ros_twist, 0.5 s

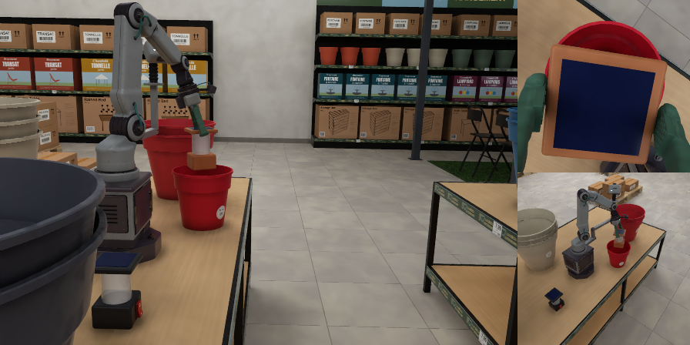R 194 275 321, 28 10 -96, 32 -95 -1, 94. Camera 408 -1246 500, -1 98 -20, 100 2 2

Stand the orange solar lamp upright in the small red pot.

twist: {linear: {x: 0.003, y: -0.002, z: -0.202}, angular: {x: 0.00, y: 0.00, z: 0.00}}
gripper: {position: 0.076}
